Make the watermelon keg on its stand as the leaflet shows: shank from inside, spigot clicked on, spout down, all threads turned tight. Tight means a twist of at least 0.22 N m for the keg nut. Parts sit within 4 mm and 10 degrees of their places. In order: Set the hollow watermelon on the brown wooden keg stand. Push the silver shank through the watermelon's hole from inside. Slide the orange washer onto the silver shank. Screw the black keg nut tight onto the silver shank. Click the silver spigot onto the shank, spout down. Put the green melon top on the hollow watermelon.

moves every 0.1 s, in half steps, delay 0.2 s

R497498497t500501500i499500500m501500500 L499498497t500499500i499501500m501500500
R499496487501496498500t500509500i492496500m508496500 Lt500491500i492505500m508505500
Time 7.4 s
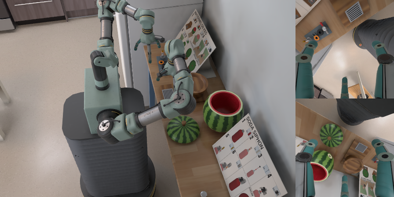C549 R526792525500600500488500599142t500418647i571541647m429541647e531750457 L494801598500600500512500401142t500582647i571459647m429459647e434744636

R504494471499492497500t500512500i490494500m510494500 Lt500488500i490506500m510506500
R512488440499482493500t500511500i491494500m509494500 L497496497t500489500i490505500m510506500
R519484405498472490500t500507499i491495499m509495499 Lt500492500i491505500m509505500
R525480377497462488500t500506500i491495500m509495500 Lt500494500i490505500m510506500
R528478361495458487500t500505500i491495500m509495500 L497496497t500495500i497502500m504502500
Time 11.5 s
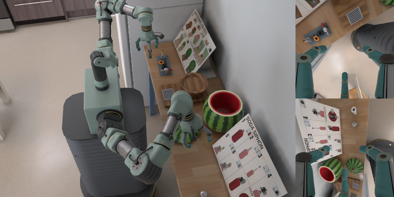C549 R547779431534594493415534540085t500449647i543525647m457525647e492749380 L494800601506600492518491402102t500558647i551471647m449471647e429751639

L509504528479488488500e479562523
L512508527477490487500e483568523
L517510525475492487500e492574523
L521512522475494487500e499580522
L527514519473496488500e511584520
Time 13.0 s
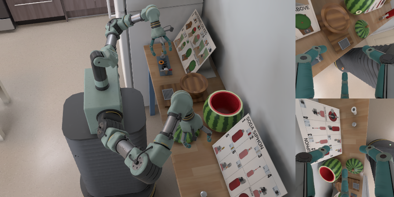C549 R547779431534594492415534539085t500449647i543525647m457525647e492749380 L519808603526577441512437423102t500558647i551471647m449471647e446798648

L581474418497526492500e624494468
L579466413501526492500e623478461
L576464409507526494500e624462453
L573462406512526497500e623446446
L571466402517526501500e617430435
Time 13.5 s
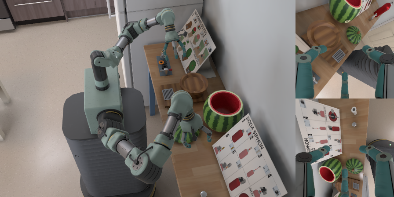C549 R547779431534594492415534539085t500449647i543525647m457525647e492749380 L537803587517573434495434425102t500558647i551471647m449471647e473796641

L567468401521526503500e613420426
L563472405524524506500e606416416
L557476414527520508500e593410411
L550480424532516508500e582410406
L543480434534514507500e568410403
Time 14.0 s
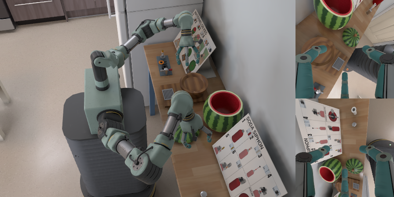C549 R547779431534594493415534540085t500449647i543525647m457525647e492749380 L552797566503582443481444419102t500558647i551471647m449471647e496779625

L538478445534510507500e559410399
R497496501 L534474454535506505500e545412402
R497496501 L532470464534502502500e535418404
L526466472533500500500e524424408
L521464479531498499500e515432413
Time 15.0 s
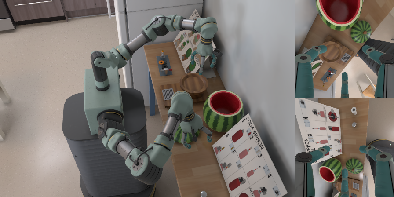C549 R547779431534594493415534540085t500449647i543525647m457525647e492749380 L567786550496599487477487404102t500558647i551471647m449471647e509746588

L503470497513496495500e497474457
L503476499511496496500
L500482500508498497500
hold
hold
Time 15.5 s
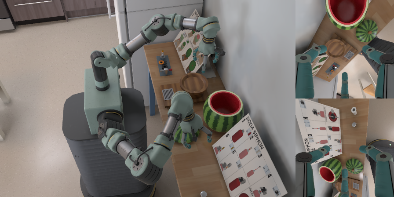C549 R547779431534594493415534540085t500449647i543525647m457525647e492749380 L569779549499600499480499402102t500558647i551471647m449471647e508740580

hold
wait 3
L494500504
hold
hold
L497498503
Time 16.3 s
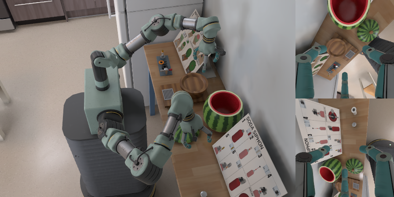C549 R547779431534594493415534540085t500449647i543525647m457525647e492749380 L569779549500600500480500402102t500558647i551471647m449471647e508740580

hold
hold
R497498501
R497506501e503510503 L497508503e504514495
R497522503e505524504 L497524503e504530495
R497542503e505542502 L497544503e503546497
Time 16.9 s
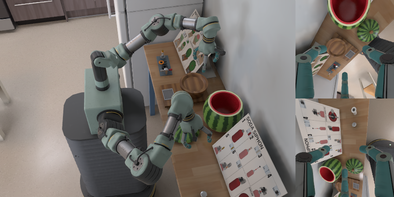C549 R547779431534594493415534540085t500449647i543525647m457525647e492749380 L569779549500600500480500402102t500558647i551471647m449471647e508740580

R497556503e506554501 L497556501e504556502
R497554501e506554501 L496556500e504556502
R497550501e504550502 L496550500e504554500
R497544503e505546504 L495544502e503550497
R497538503e504542506 L497538503e501548492
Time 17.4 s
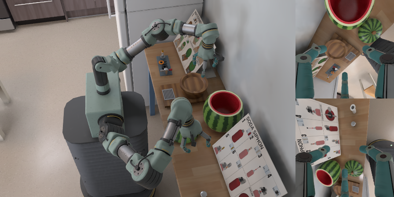C549 R547790431534594493415534540085t500449647i543525647m457525647e492760380 L569790549500600500480500402102t500558647i551471647m449471647e509750581

R497524503e503534508 L497526503e499538487
hold
hold
hold
hold
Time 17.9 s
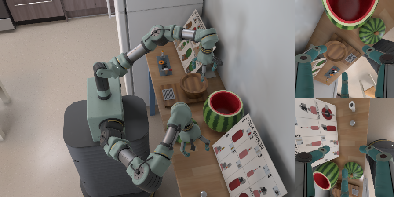C549 R547796431534594493415534540085t500449647i543525647m457525647e492766380 L569796549500600500480500402102t500558647i551471647m449471647e508757580

hold
hold
B505497493
B516492478
B528485460
B535481450
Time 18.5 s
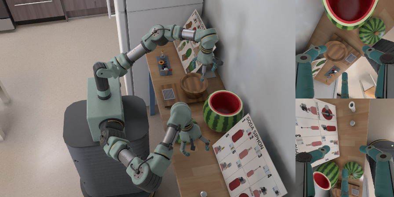C549 R546795429534594492415534541085t500449647i543525647m457525647e492766378 L570795547500600500478500402102t500558647i551471647m449471647e513757577

B535480450
L498496495 B528485461
B515492480
hold
hold
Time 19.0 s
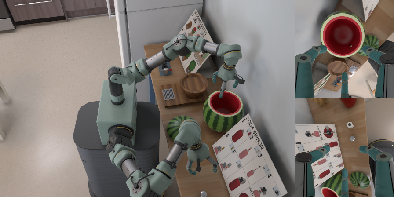C549 R553797403531594488422533554085t500449647i543525647m457525647e488766364 L595797516499600501463501407101t500558647i551471647m449471647e538756558

hold
hold
hold
L503502495500500500500
hold
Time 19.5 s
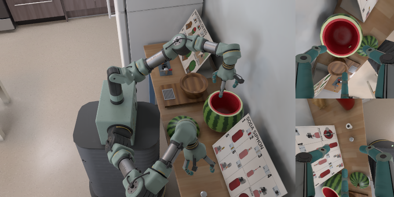C549 R551795405532594487423534553085t500449647i543525647m457525647e488766364 L592796518500600500463500407101t500558647i551471647m449471647e538757558

hold
hold
hold
hold
R500498500
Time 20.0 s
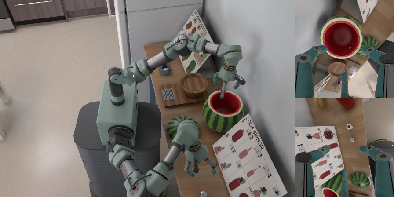C549 R551795405532594487422534553085t500449647i543525647m457525647e488766364 L592795518500600500464500407101t500558647i551471647m449471647e538756558

L499506502t500493500i495503500m505503500
L503524503t500498500i498501500m502501500
L510550501t500490500i488507500m512507500
L519580499t500498500i496502500m504502500
L523596498i496502500m504502500
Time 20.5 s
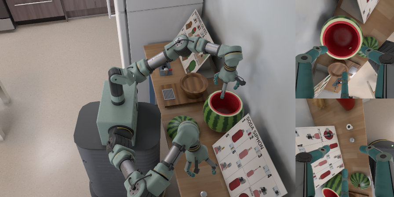C549 R551796405532594487422534553085t500449647i543525647m457525647e488766364 L593798517500600500464500407095t500555647i548472647m452472647e539759559

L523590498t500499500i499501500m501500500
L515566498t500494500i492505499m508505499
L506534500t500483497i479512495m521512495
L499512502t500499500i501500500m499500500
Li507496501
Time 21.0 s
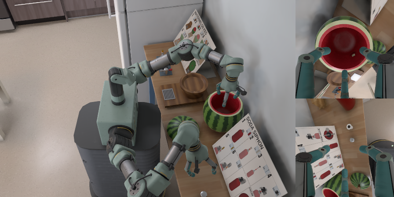C549 R551796405532594487422534553085t500449647i543525647m457525647e488766364 L598816516500600500463500407075t500547647i538478646m462478646e544768561

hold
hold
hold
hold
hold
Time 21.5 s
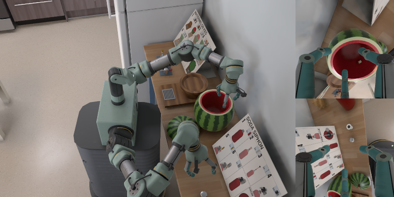C549 R551796405532594487422534553085t500449647i543525647m457525647e488766364 L598817516500600500464500407079t500548647i541477647m459477647e545769561

hold
L488498505
L476500506
L454502511
L437506512
L434516514
L446532511
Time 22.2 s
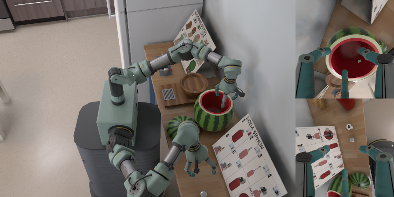C549 R551796405532594487422534553085t500449647i543525647m457525647e488766364 L594817517500600500463500407080t500548647i541476647m459476647e543768568

L465550507
L482562504
L495566503
L498564501
L498550501
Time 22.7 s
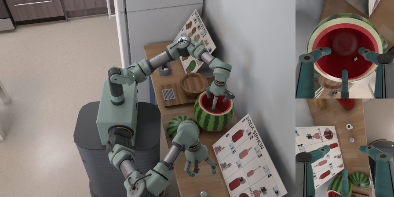C549 R551796405532594487422534553085t500449647i543525647m457525647e488766364 L585826519500600500464500407080t500548647i541476647m458476647e543774576

L498534501t500504500i504498500m497498500
L498518501t500512500i511493500m489493500
Lt500520500i518490500m483490500
Lt500525500i522487500m476486499
Lt500526499i520488500m475486498
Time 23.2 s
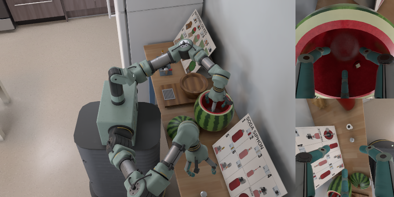C549 R551796405532594487422534553085t500449647i543525647m457525647e488766364 L585835518500600500463500407094t500556647i548473647m453473647e545779577

Lt500523495i522487495m473484493
Lt500514495i518490494m479487491
Lt500508496i513493494m485491492
Li512492494m484490491
Lt500507497i512492493
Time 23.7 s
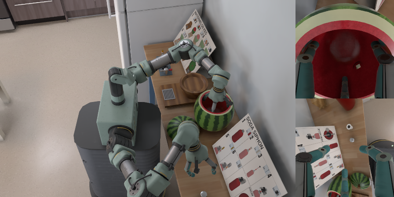C549 R551796405532594487422534553085t500449647i543525647m457525647e488766364 L585836519500600500464500407142t500581647i569461648m431461648e545779577

Lt500507497m483490490
Li513491492m483490489
Li513491492
Li514491491m483489488
Lm483489487
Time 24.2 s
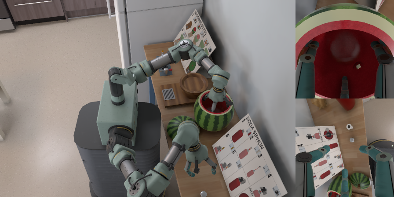C549 R551796405532594487422534553085t500449647i543525647m457525647e488766364 L585836519500600500463500407142t500579647i569460649m431460649e545779577

Li515491490m483489486
Lm483489485
Li516491490m483490484
hold
Li518492490m478489485
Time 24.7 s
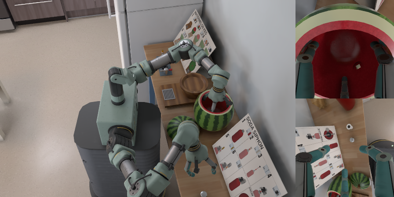C549 R551796405532594487422534553085t500449647i543525647m457525647e488766364 L585836518500600499463499407141t500578648i568459648m433460648e545779577

Lt500511495i519493489m475487484
Lt500512495i520494489m474486484
Lt500512494i521494488m474486483
L498494499t500512494i522494488m473486483
L498486499t500513494i523494488m474487483
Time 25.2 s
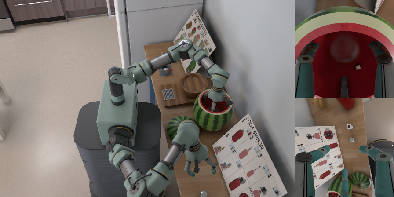C549 R551795405532594487422534553085t500449647i543525647m457525647e488766364 L585836519501600498464499407140t500578648i566457648m434460647e545780578

L498474499t500514493i524494487m474487483
L498448499
L498416499t500514493i525494486
L496386499t500515493i526494485m476489483
L492374500
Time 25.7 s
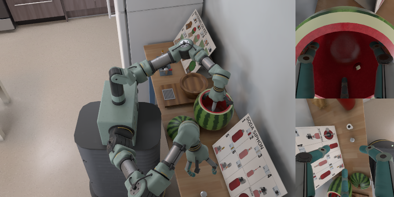C549 R552796405532594487422534553085t500449647i543525647m457525647e488766364 L586832519499600500463499407142t500577648i567459648m429458646e544776577

L490378508500498500500i526493484
L489386520500496500500t500515492i527493483m476489483
L483402541501490498500t500516492i528492483
L473420563501486498500e467464533
L462442591501480498500i528490482m474489483
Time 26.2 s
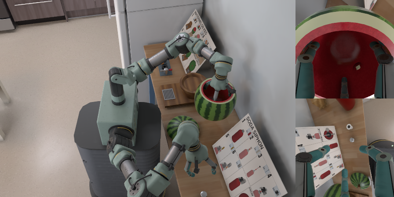C549 R551796405532594487422534553085t500449647i543525647m457525647e488766364 L584810521500600500465499406142t500578648i568462648m431459647e538763574

L454462614500478500500i528489481m474489482
L448476627500474500500i529489481
R495496503 L447482631502474501500i529488480
L447484631502472501500i529487480m473489482
L448484629502474501500
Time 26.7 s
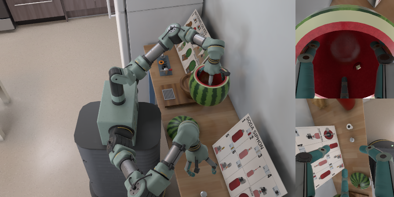C549 R551795405532594487422534553085t500449647i543525647m457525647e488766364 L576805545500600499481499402142t500578648i568462648m431459647e527762595

L446484628499472502500i530486479
L446484626500474500500i530486478m473489481
L457496602502478501500t500515493m472489481
L470510567502486501500i530485478
L484516529m472490481
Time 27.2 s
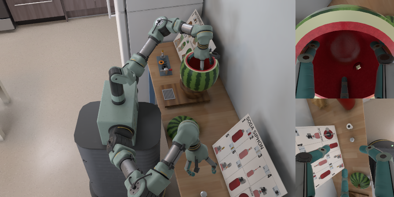C549 R551795405532594487422534553085t500449647i543525647m457525647e488766364 L565806573500600499501499400142t500578648i568462648m431458647e511766614

L494512507
L499500496
L497490495m471491480
Li530485478
hold
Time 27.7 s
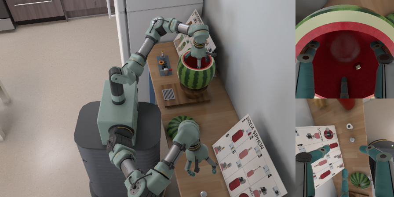C549 R551796405532594487422534553085t500449647i543525647m457525647e488766364 L564811577500600500504500400142t500578648i568461648m431458647e509770618

Lm470491480
Lt500516492
hold
L497486495m470491480
L495488497
L495494497i530485478
L495500497499498498500m469491479
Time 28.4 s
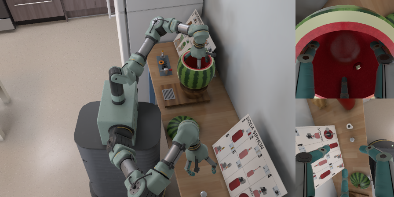C549 R551795405532594487422534553085t500449647i543525647m457525647e488766364 L564811577500600500504500400142t500578648i568461648m430458647e509770618

L497504497t500517492
L497504497m469492479
L497500497
L497494497
Lm469492479
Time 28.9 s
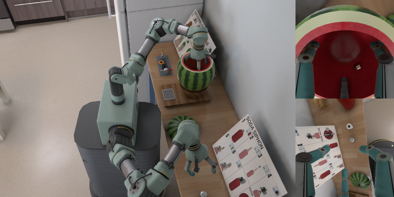C549 R551795405532594487422534553085t500449647i543525647m457525647e488766364 L564815577501600499505499400142t500578648i568461648m430458647e508773619

hold
Lm468492479
hold
Lt500517491
Lt500512494i524488484m476495485
Lt500495498i501500496m500504497
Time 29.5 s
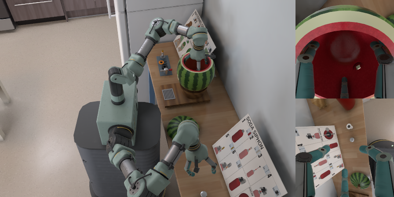C549 R551795405532594487422534553085t500449647i543525647m457525647e488766364 L564815577501600499505499400142t500578648i568461648m430459647e509773619

Lt500491499i494503498m507506499
Lt500492499i495503498m508505499
Lt500498498i497502497m506504498
Lt500500498i498501497m506504498
Lt500500498i497502497m506504498
L498496499t500498498i495502498m508504499
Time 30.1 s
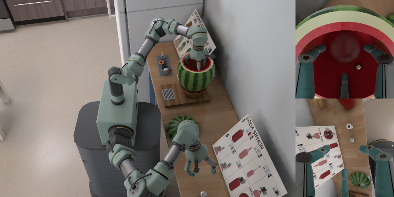C549 R551795405532594487422534553085t500449647i543525647m457525647e488766364 L564815577501600499505499400104t500560649i551471649m447470648e509773619

Lt500495499i498500499m503501500
Lt500493499i497501499m504502500
Lt500502500i497501500
Lt500499500i492505499m509505499
Lt500494499i488507498m513507498
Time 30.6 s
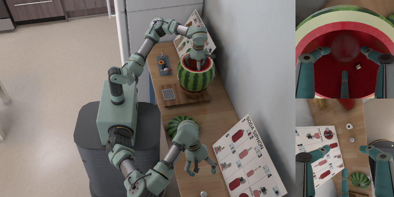C549 R551795405532594487422534553085t500449647i543525647m457525647e488766364 L564814577501600499505499400085t500552647i543476647m456475647e509773619

Lt500492499
Lt500497500i505496501m496497501
Li509494501m491495501
hold
Li504498500
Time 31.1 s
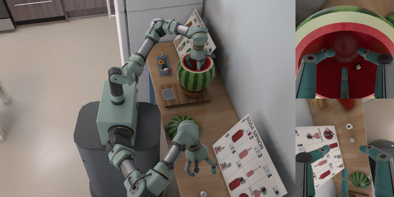C549 R551796405532594487422534553085t500449647i543525647m457525647e488766364 L564815577501600499505499400071t500547647i536479646m464479646e509773619

hold
L498492499t500491500i492505500m508505500
L498482499t500488500i490506500m510506500
L496462499t500488500i490506500m510506500
L496440499t500496500i497502500m503502500
